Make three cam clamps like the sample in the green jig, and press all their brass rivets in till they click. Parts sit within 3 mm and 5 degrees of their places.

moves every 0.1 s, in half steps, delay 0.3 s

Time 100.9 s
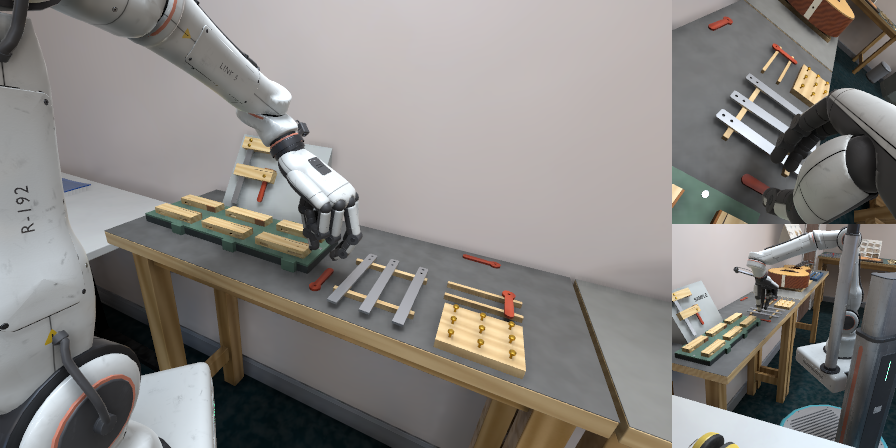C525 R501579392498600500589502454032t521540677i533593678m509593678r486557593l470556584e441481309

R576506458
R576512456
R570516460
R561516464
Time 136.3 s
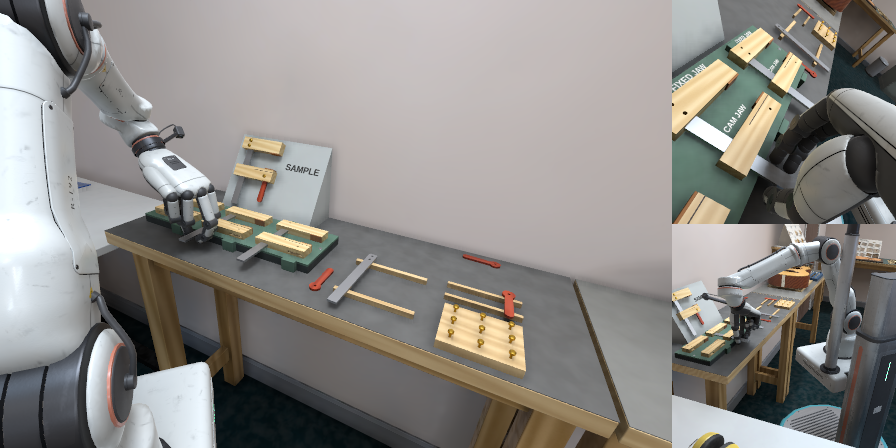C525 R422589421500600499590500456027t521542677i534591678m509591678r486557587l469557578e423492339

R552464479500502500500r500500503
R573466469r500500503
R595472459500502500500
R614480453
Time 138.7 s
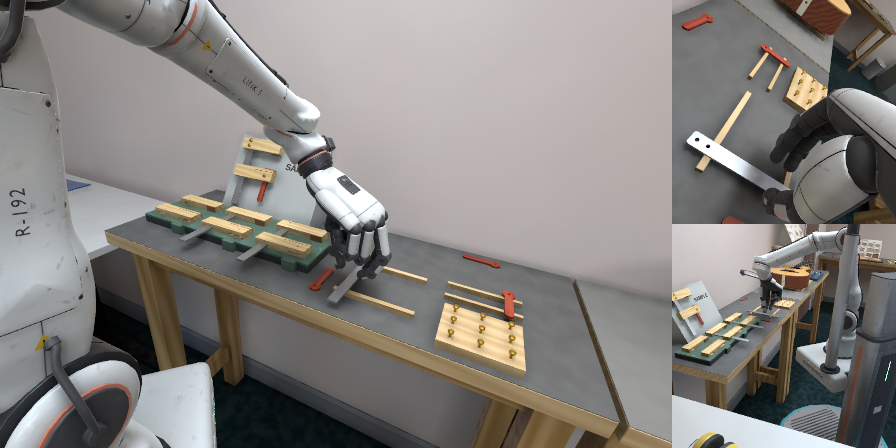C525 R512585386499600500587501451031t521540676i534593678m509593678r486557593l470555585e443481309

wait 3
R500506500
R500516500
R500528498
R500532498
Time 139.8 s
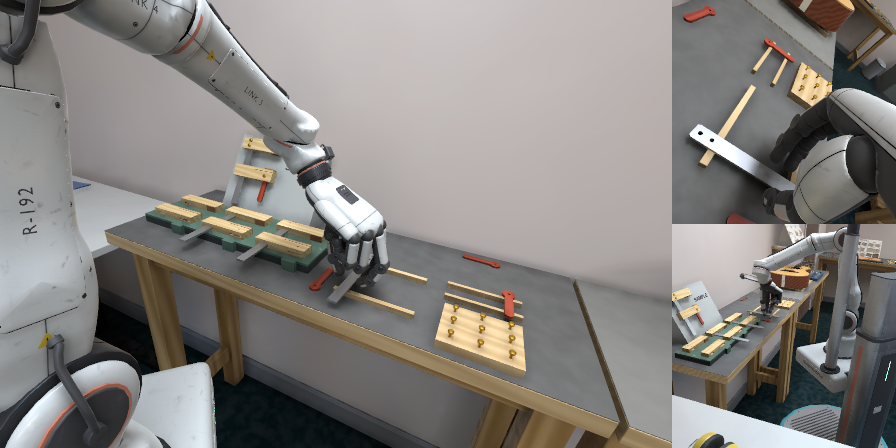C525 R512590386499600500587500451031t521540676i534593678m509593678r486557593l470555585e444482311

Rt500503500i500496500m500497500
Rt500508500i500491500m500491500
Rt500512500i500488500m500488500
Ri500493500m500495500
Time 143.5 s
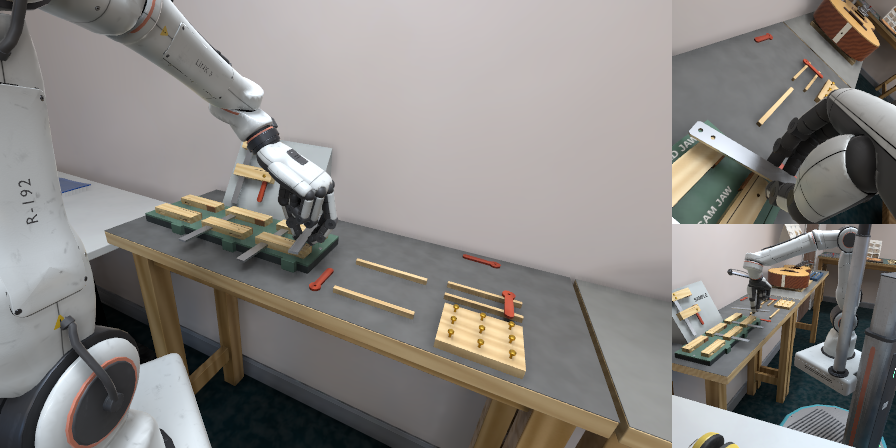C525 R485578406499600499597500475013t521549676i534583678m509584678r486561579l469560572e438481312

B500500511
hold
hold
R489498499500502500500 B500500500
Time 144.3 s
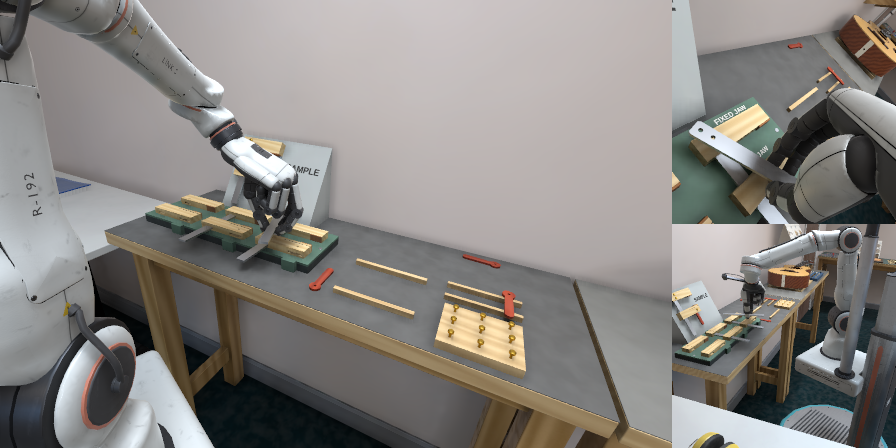C525 R468578413500600499599500488013t521549676i534583678m509584678r486561579l469560572e435481314

R392494507500512500500
R376494509500514502500
R372494508500514502500
R372496508500514502500
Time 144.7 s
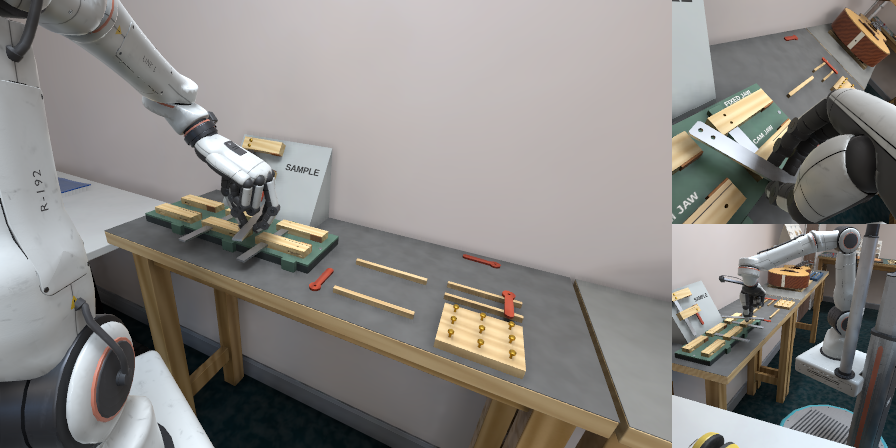C525 R454578414501600499598499482013t521549676i534583678m509584678r486561579l469560572e433482317

R372494508500514502500
R374494509499514502500
R372496510499514504500
R372498510501514504500
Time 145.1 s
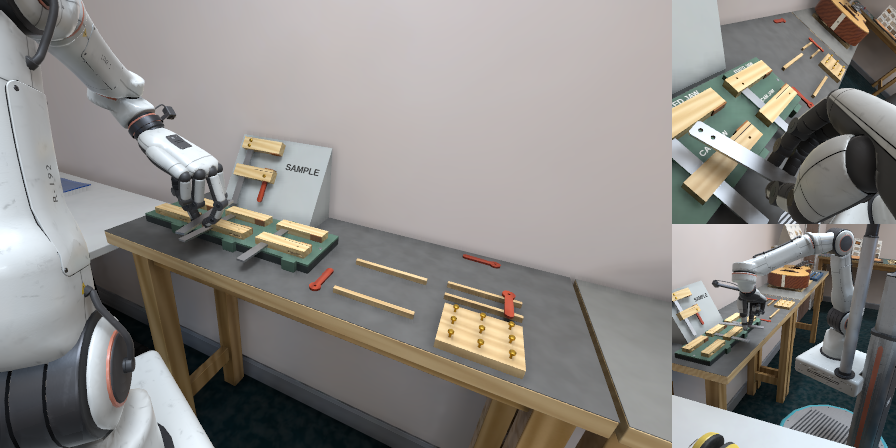C525 R426576416502600500596498472013t521549676i534583678m509584678r486561579l469560572e426484327

R380498508501514504500
R397508508499512504500
R415518507501510504500
R439530505501506504500
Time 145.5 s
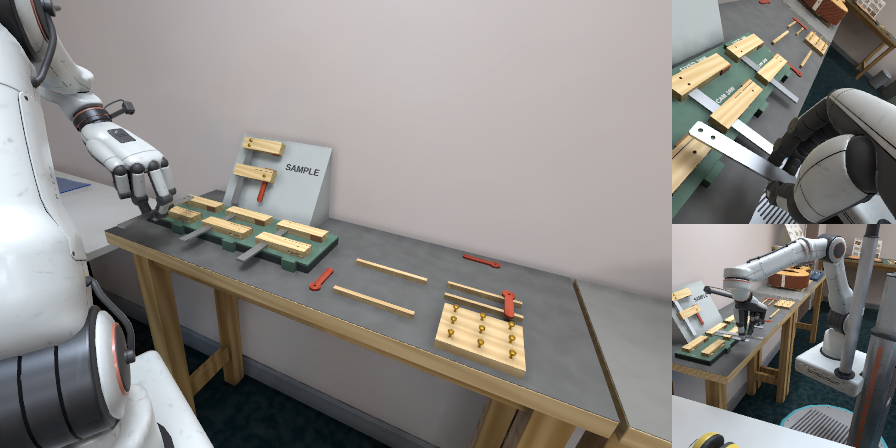C525 R398576418503600500592497461013t521549676i534583678m509584678r486561579l469560572e414490338

R459536502500504502500
R482538501
R496536499501500504500
R502526500
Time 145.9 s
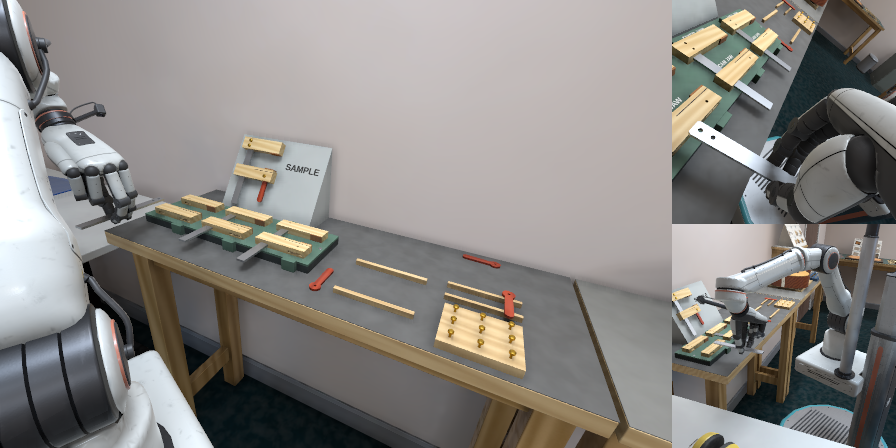C525 R377581419503600499589497454013t521549676i534583678m509584678r486561579l469560572e403500348

R502514500
hold
R502500500
hold
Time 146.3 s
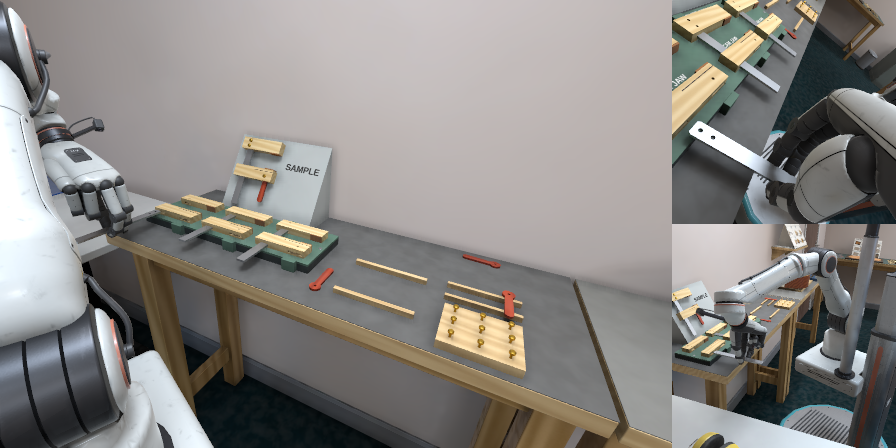C525 R375588419502600499588498453013t521549676i535583678m509584678r486561579l469560572e402500349

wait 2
R502498500
R502500501
R503502503
R504502507
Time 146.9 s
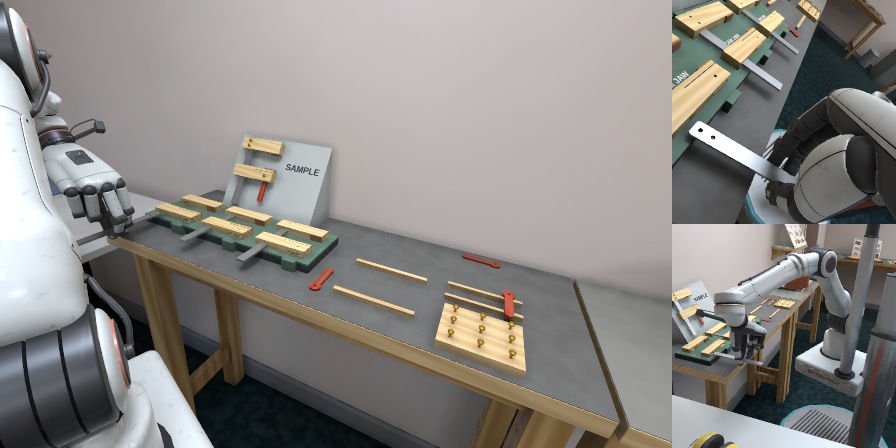C525 R375589419502600499588498453013t521549676i535583678m509584678r486561579l469560572e402500349

R504500507
R506498507
R506496507
R506496509
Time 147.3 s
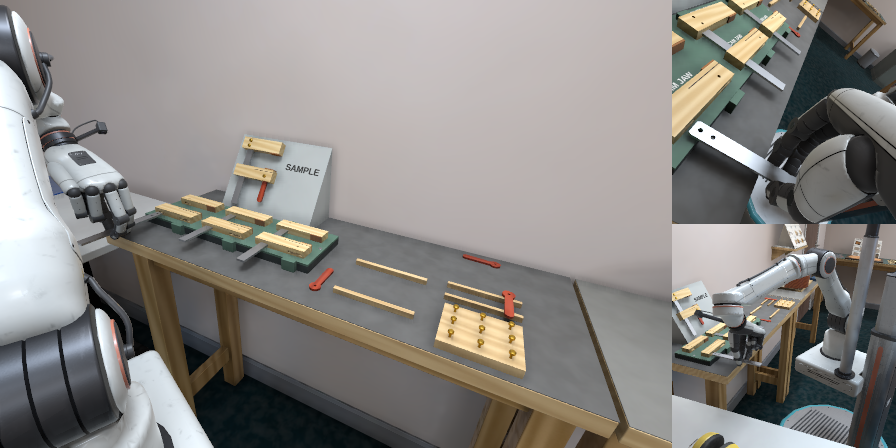C525 R376590421502600499588498453013t521549676i535583678m509584678r486561579l469560572e402501350

R506498507
Rt506537484i495479492
R502498500
hold
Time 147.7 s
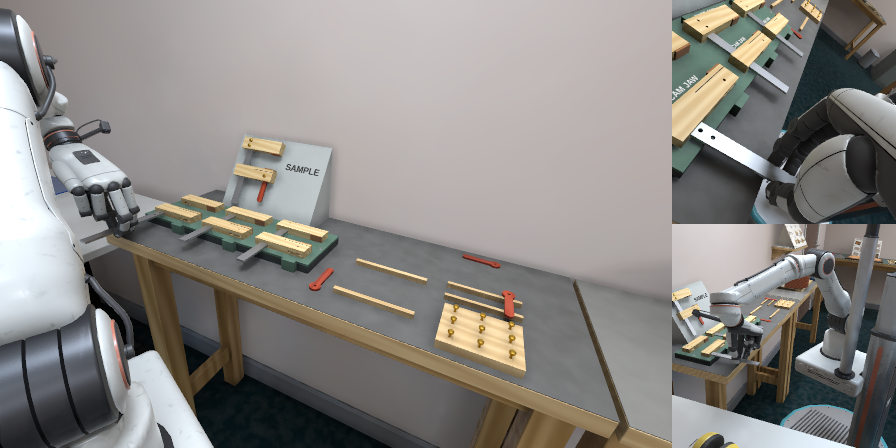C525 R377589423502600499588498453013t521549676i535583678m509584678r486561579l469560572e402502351

hold
R503496505
R507496511
R513498519498500500500
R518498529
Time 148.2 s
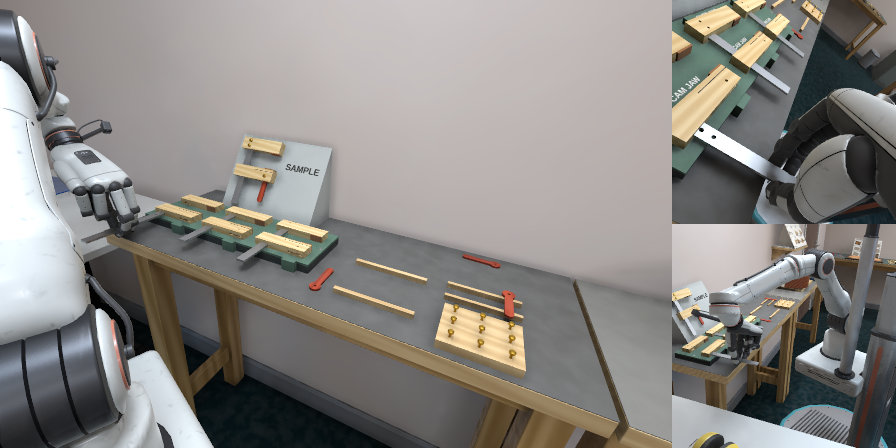C525 R377589423502600500588498453013t521549676i533583678m509584678r486561579l469560572e402502351

R519498534500500500500
R520498538
R520500538
R521498536
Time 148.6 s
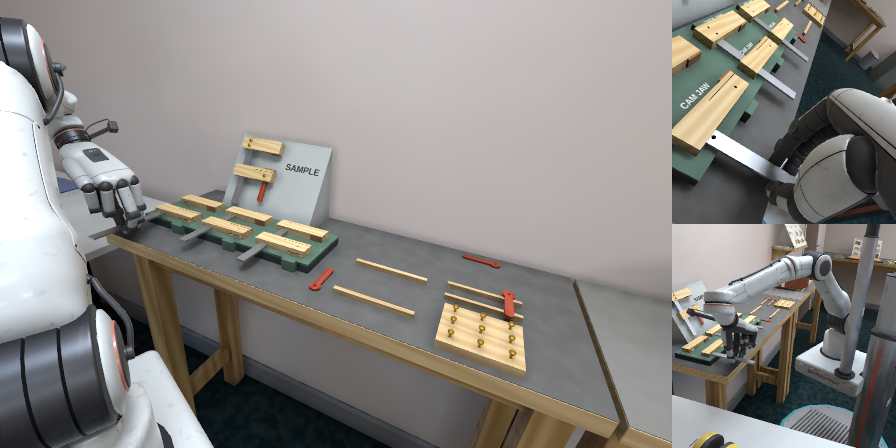C525 R379589427501600498588498453013t521549676i533583678m509584678r486561579l469560572e402504354

R518498531
R514498523t505536485i497480492
R511498518
R507498511
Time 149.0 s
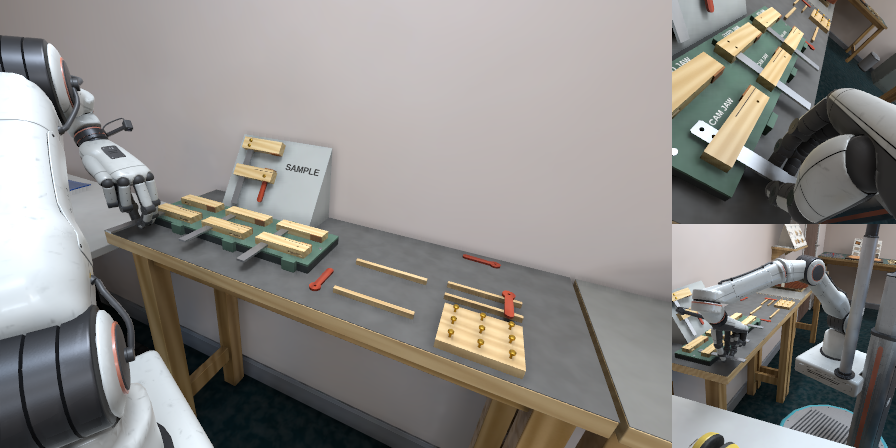C525 R383589436502600498589498454013t521549676i533583678m509584678r486561579l469560572e402509360

R503500505
R502500501
hold
R502502501
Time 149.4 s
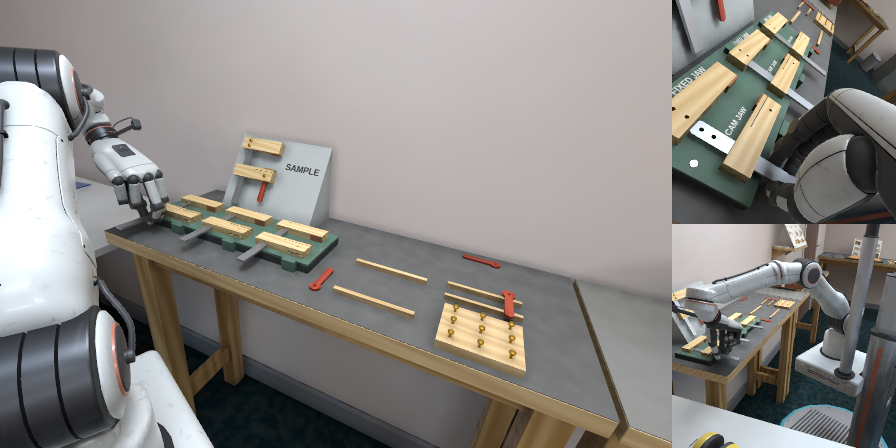C525 R385589440501600498588498453013t521549676i533583678m509584678r486561579l469560572e403511362

R502504501
R502504501
hold
hold
R505498503
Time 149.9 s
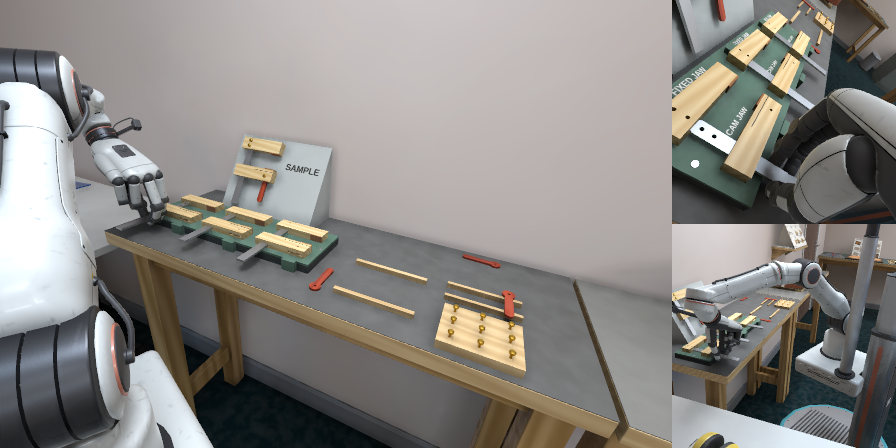C525 R385590440502600499588498453013t521549676i533583678m509584678r486561579l469560572e402511362

R503496503
R501496498
R500496494
hold
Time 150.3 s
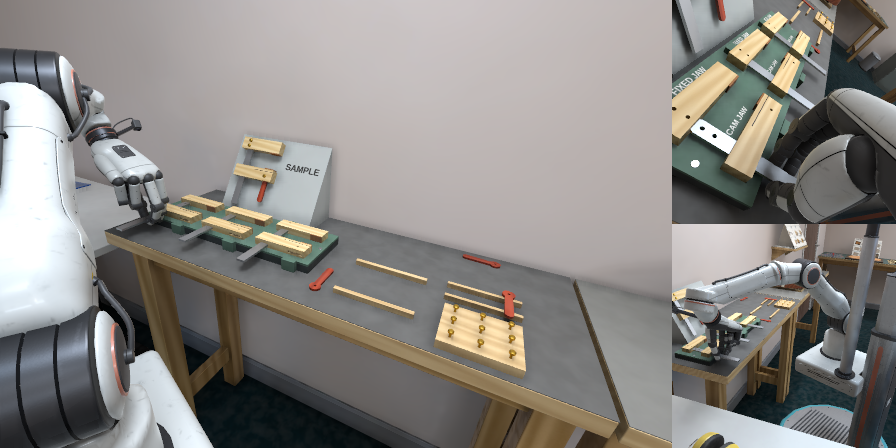C525 R385590441502600499588498453013t521549676i533583678m509584678r486561579l469560572e402512363

hold
hold
Rt502519494i498490497m500491496
Rt499500500i500499500m500499500
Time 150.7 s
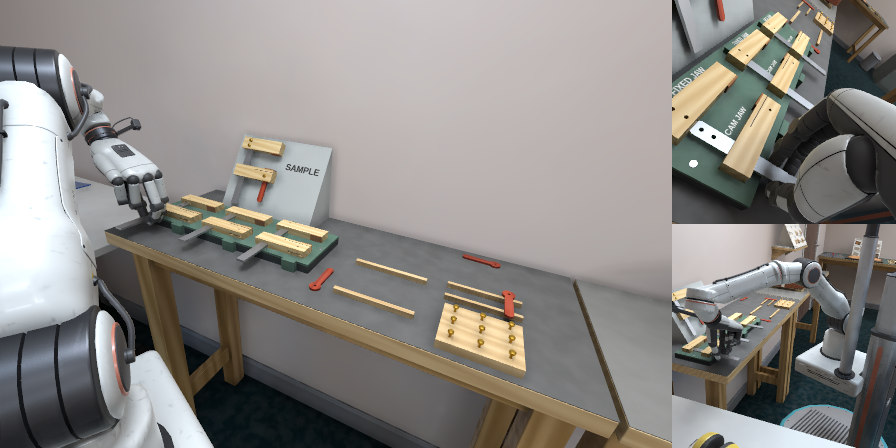C525 R385589440502600499588498453013t521549676i533583678m509584678r486561579l469560572e403511362

Rt500499500i500501500m500501500
Rt500499500i500502500m500502500
Rt500499499m500502499
R501500498t500498500i500503500m500503500
Rt500497500i500503500m500503500
Ri500504500r500499501l500499501
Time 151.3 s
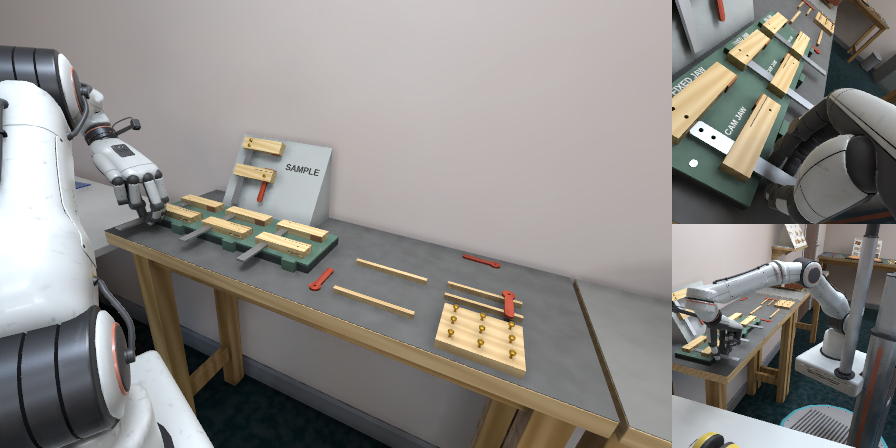C525 R385589440502600499589498453018t521546676i533585678m509586678r486561579l469560572e403511362

R498498492i500502500
R494498485500498502500r500499502l500499502
R489498474t501500500r500500505l502497504
R484498463500496502500r500499505l502496505
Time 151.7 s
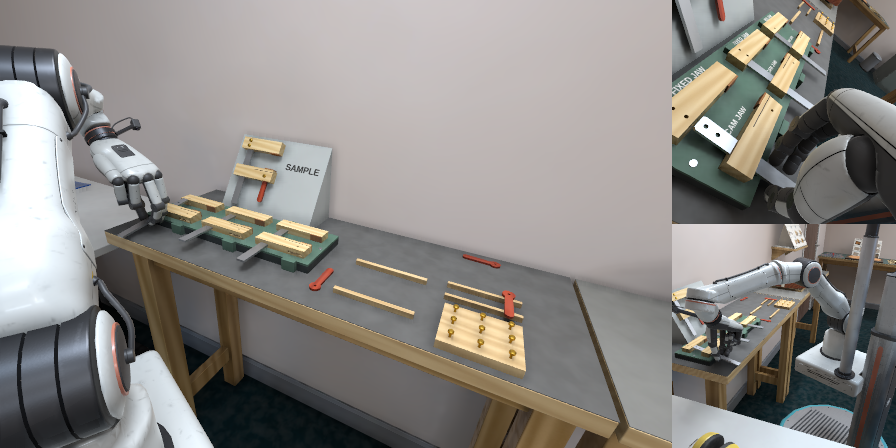C525 R385589440502600499589498454024t520543676i533589678m509589678r486560580l468559572e403510362

R484498461500496502500r500498510l501499506
R488498470l500499504
R493498481r500499507l501499504
Rl501499504
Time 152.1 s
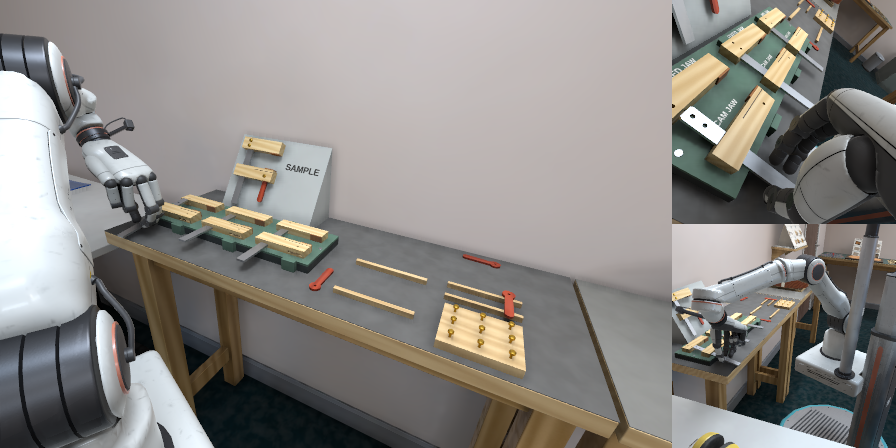C525 R383590435500600499589499455025t521543676i533590678m509589678r486559584l469556576e403507358

hold
Rr500500501
Rt500504500i500494499m500495500l500501502
hold
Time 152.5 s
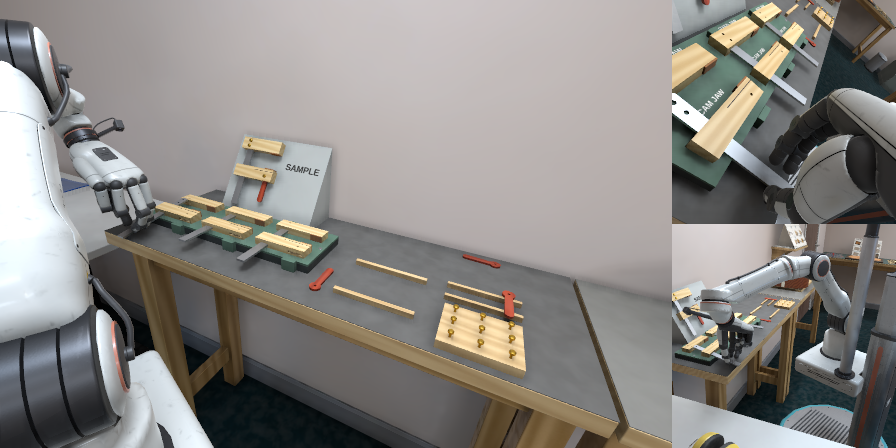C525 R381589431500600500590500456025t521543676i533590678m509589678r486557593l470555582e403504355

Rm500495500
Rt500503500i500498500
Rt500499500i500501500
Rt500504499i500499500m500497499r500500499l501500499
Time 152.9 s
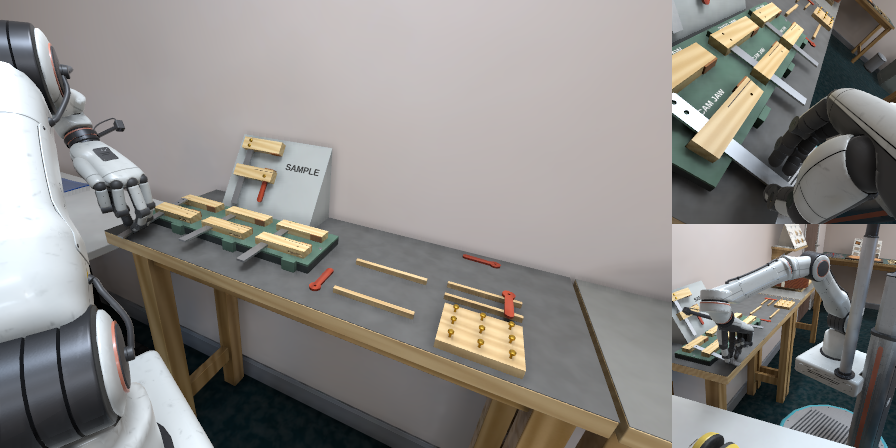C525 R381589431500600499590500456018t521546676i533585678m509586678r486557594l470556585e403504355

Rt500501500m500499500r500499500l501500500
Rt500502500i500499500m500499500
Rt501508498i499496499m499496499r500500497l500500497
Rt500500501i500500501m500501500r500501500l500499500
R502498501t500502500i500499500m500499500
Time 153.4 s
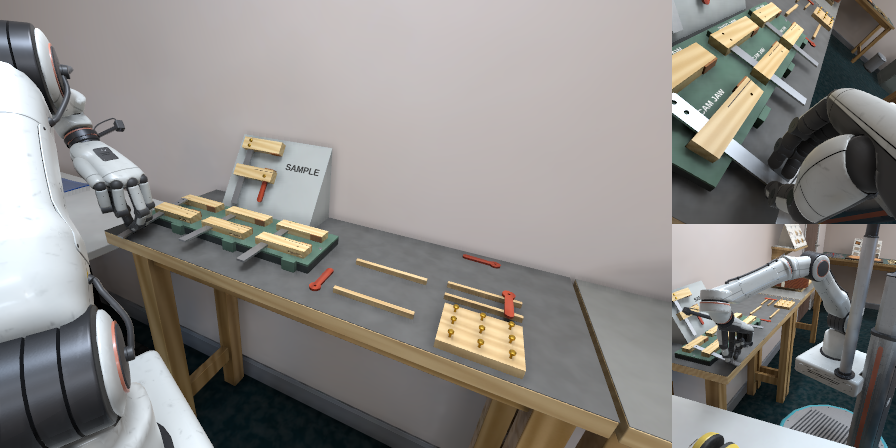C525 R381589431500600499590500456012t522549676i533583678m509582678r486557594l470556585e403504355

R506498509t499496502i501502501m500503501r500500502l500500502
R511500518
R515500525
R518498529
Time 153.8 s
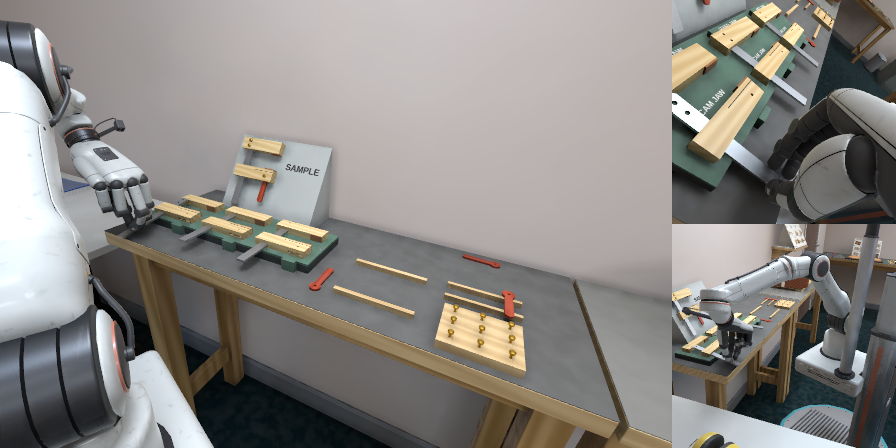C525 R381589431500600499590500456009t522551676i533582678m509582677r486557593l470555584e403505355

R515498525
R511500518
R507500511
R503500505t501501499
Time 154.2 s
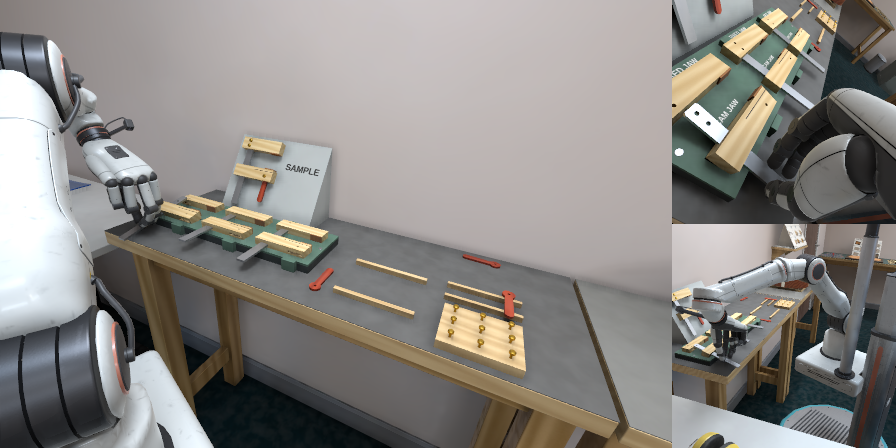C525 R384589437500600499590500456012t521550677i534583678m509583678r486557594l470556585e403507358

Ri499498499
hold
Ri499497499
Rt502502500
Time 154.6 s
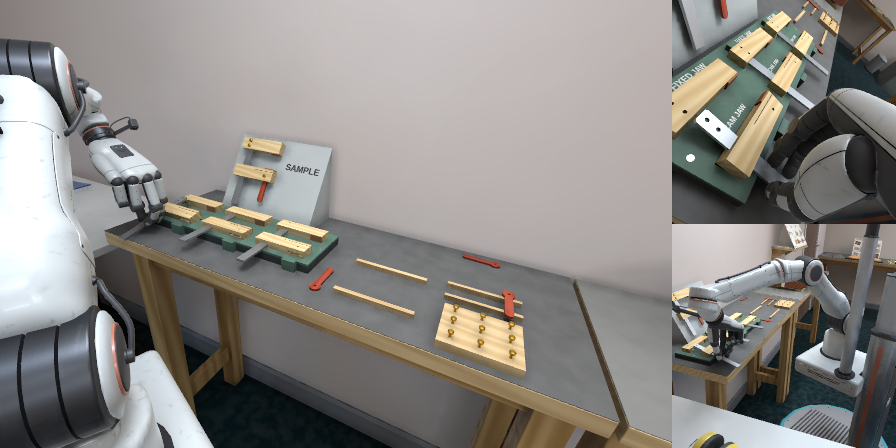C525 R385589439500600499590500456014t520549677i534585679m509583678r486557594l470556585e403509360

Rt502496500i500504499m500507500
Rt502493500i500506499m500508500
Rt501492499i500507499
R501498498t500496500i500504500
Rt499499500i500501501
hold
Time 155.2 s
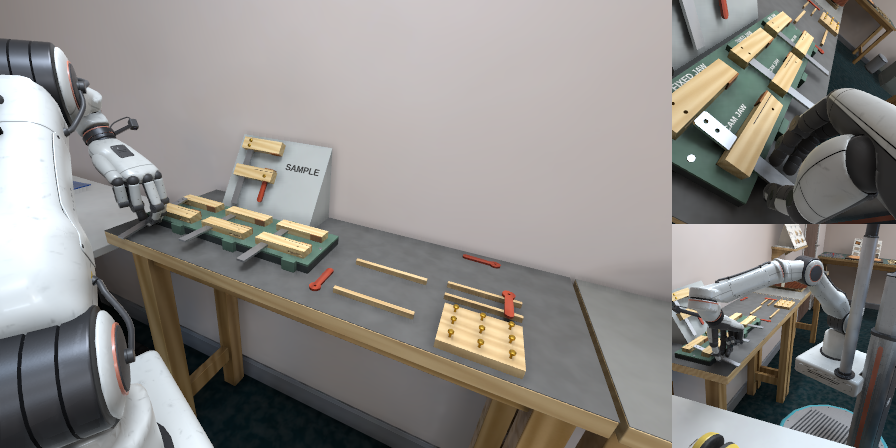C525 R385590439500600499590500456024t522544677i533589677m509590678r486557594l470556585e403509360

R501500498502500500500t499500500i500501500m500501500
R499502496506500499500i500501500
R498504492511500495500
R498504490516500492500
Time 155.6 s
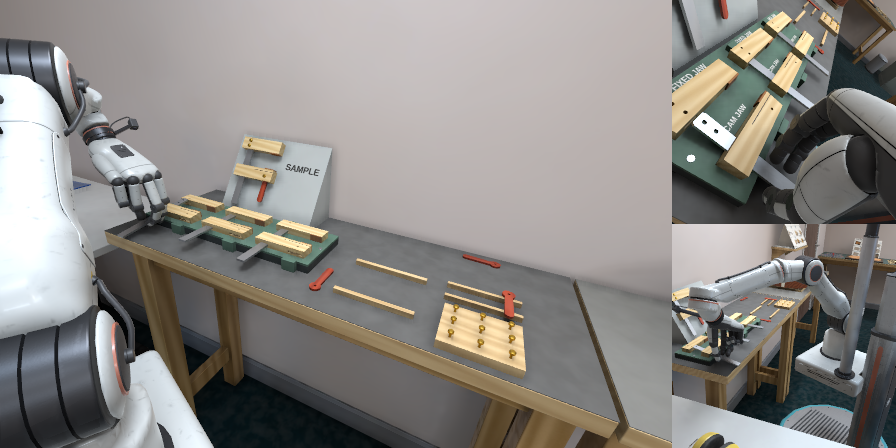C525 R385589439500600499590500456028t522541676i533591678m509591678r486557594l470556585e403509360

R496504491518502491500
R496506491518502491500
R498506492516500492500
R498504492513500493500
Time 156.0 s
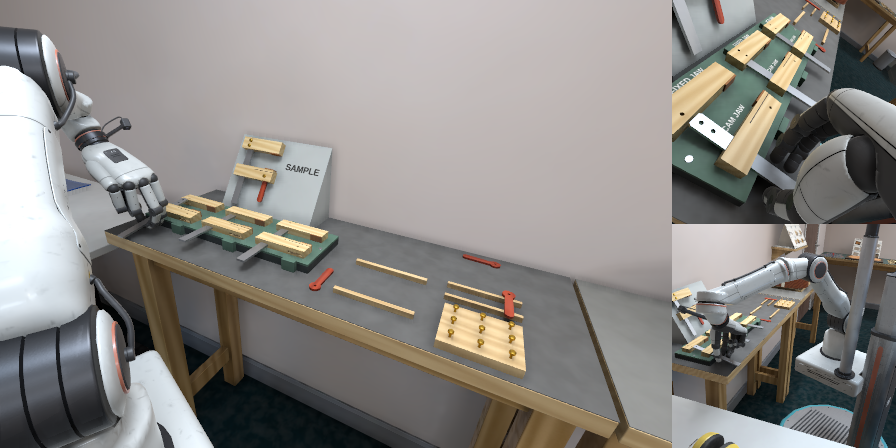C525 R384591438504599509590500456029t521541676i533592678m509592678r486557594l470556585e403506357

R499500494507502496500
hold
R501498498500500500500
hold
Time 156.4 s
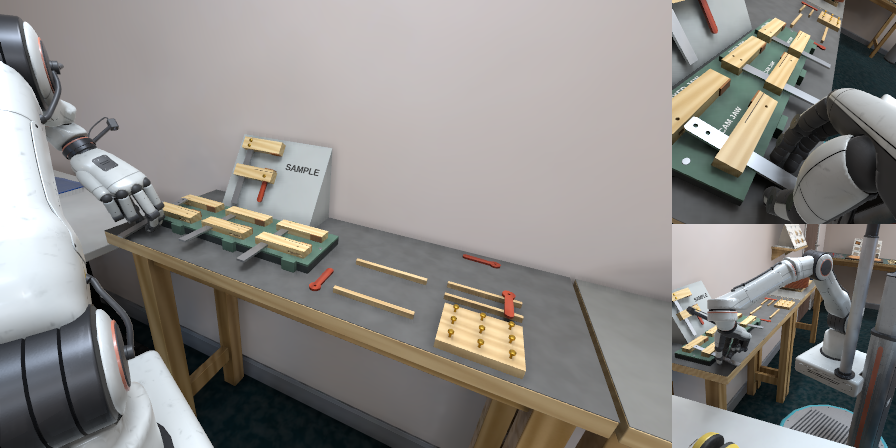C525 R384592438511597520589500455029t521541676i533592678m509592678r486557594l470556585e402503353

Rt500505500i500494500m500494500
Rt500511500i500489500m500489500
R502500500t500504499i500498499m500498499
Rt501516495i499492497m500493496r499500497l501500497
Rt503530489i498487495m499487493r500500496
Rt504537485i497481494m499481492r500500496l501501496
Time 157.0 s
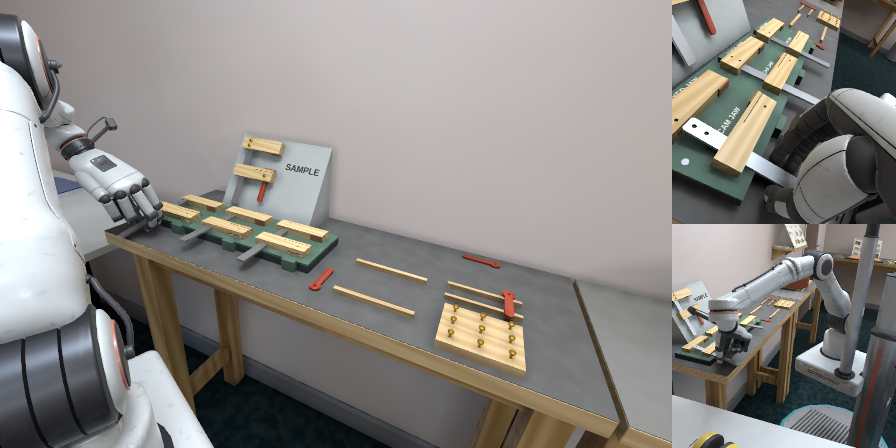C525 R384592437511597520589500455020t521546676i534587678m509587678r486557594l470556585e402503352

Rr500500496l501501496
Ri497482493r500500496
Rt503519492i498488495r500501496l501501497
Rt503518492i498489496m500493497r500501496l500501497
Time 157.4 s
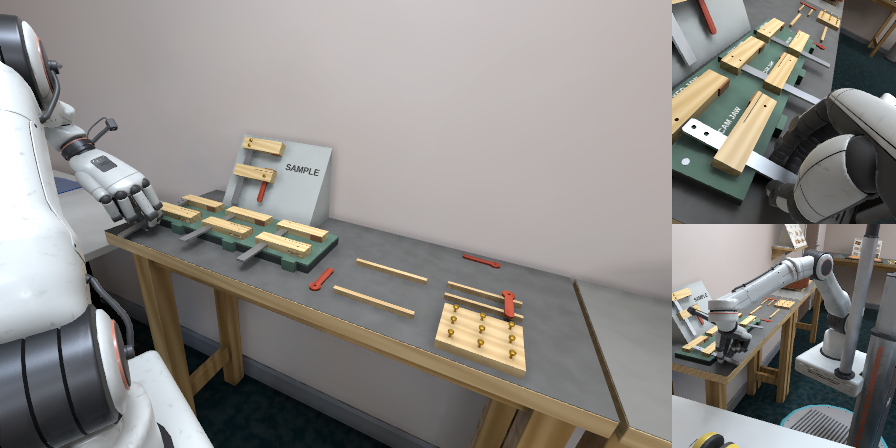C525 R384592438511597520589500455013t521550675i534585677m509585677r486557590l470556582e402503352

Rt502512496i499492498m500496499r500501496l500501497
Rt502511496i499492498r499501496l500501497
Rt501508497i499494498m500497499
Rt500503499i499498499m500499499r500500501l500500501
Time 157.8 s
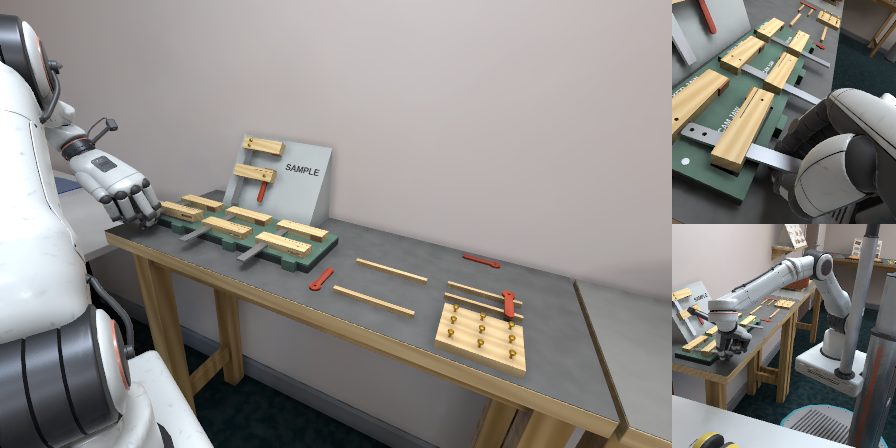C525 R384592438511597520589500455000t522565671i532578675m508575673r486558586l470557577e402503352

R503498497t500500499i499500499m500500499
R507498496t500499499i500501499m500501499
R509498494t500499500i500502500m500502500r500500501
Rt500498500i500502500m500503500
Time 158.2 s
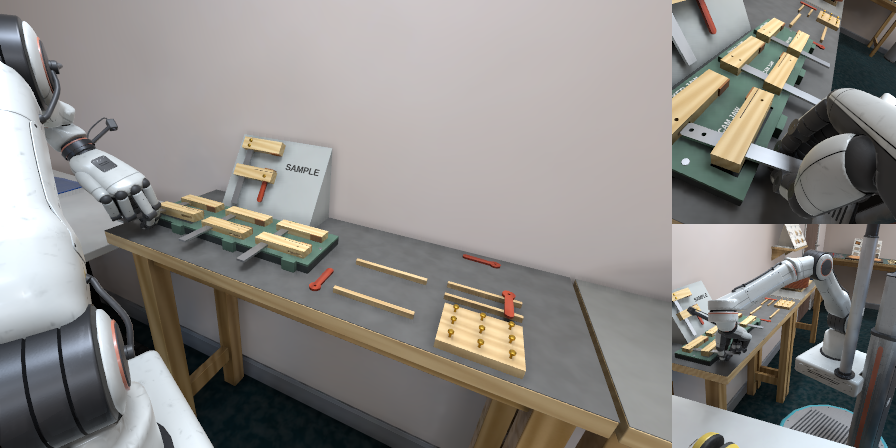C525 R384592438511597520589500455000t523565672i533579676m509575674r486558582l469558575e402503352

Rt499491501i500506500m500507501r500500502l501499502
Rt499478504i501516502m500515503r500500503l500499502
Rt499472505i501519502m500515504r500498504l500499502
Rt500474504i501517502m500511503r500498504l500499502
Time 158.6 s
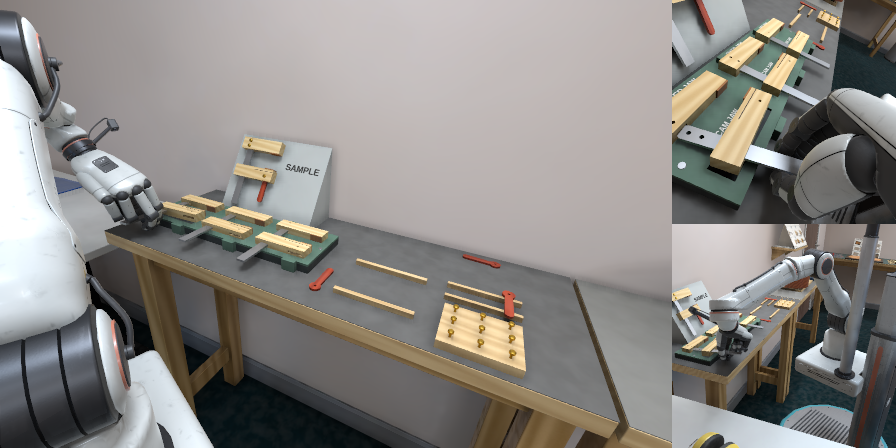C525 R385592437511597520589500455000t523563672i533581676m509578674r486558585l469558576e402502352

Rt500491501i500503500m500506501r500499504l500500502
Rt500501500i500496500l500500502
R501498498498498500500t500505500r500500502l500500502
R503498497497496497500r499501502l500500502
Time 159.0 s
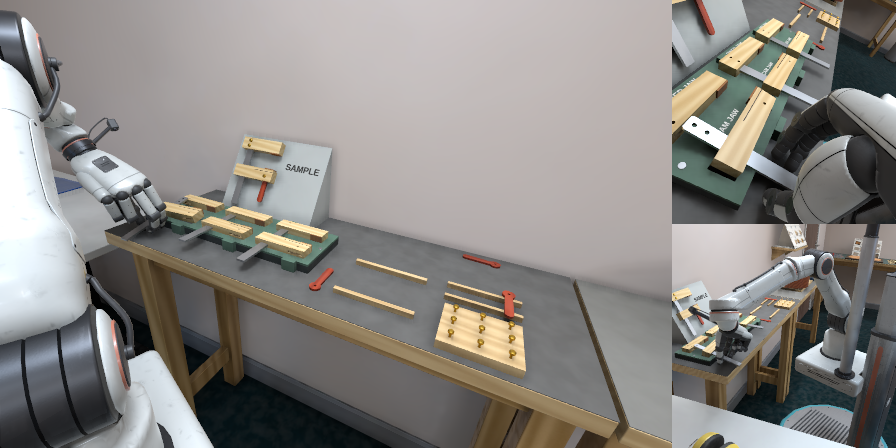C525 R385592437511597520589500455040t521535676i534600678m509593677r486556589l469557579e402502352

R506496499497496495500i500499500r499501502l500500502
R502498500497496495500l501500502
Rr500500501
Rl501499501
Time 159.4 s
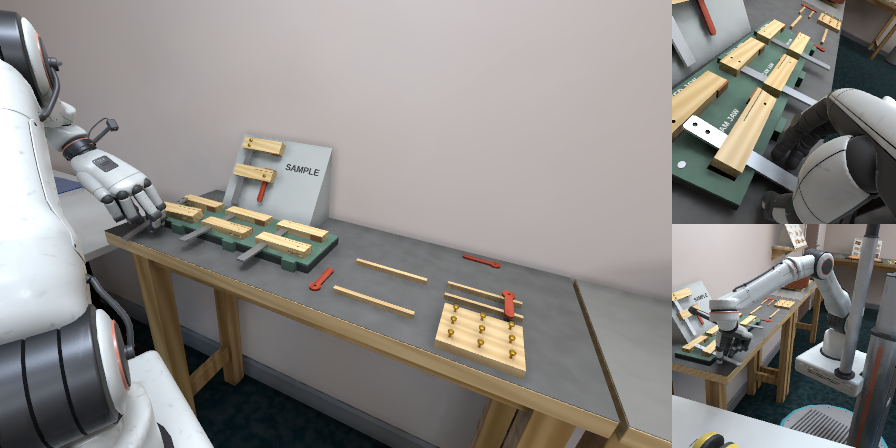C525 R385592437511597519590498456039t522536677i533597678m509596677r486556592l469557582e402502352

Rm500500501l500499501
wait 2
Rt500505500i500494500m500495500l501500501
Rt500511500i500489500m500489500
Rt500512500i500488500m500487500
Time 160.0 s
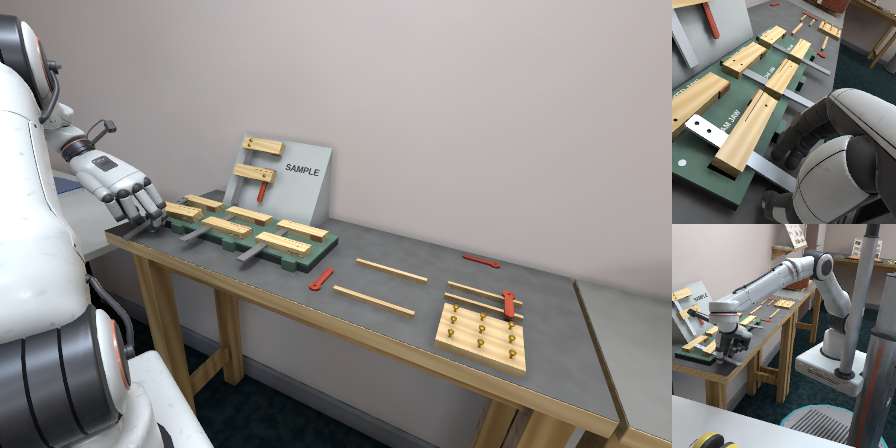C525 R385592437513597518591495458039t522536677i533596678m509597678r486557594l469556584e401503352

Rt500511500i500489500m500488500
Rt500504500i500494500m500494500
Rt500506498i499497499m500497498l500500499
Rt502522492i498491496m499491494r500501497l500500497
